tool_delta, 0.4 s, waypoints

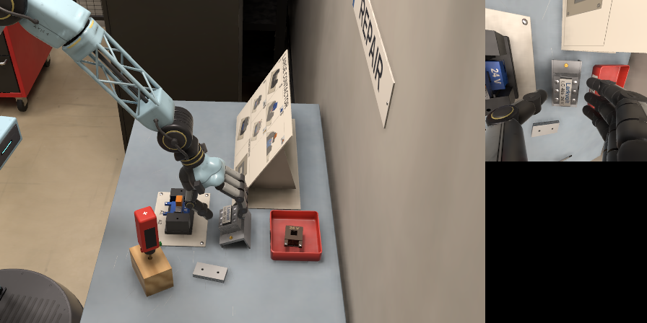R -37 1099 1079, 39 92 -1, 92 -39 -3, 70, tips 0 -48 176, 30 45 178, 0 45 179, -30 45 178. Base. Camera 1186, 1 66 75, 100 -1 0

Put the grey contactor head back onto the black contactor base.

R499498540500500499496t500502500i500498500m500498500r500498500 B500500500
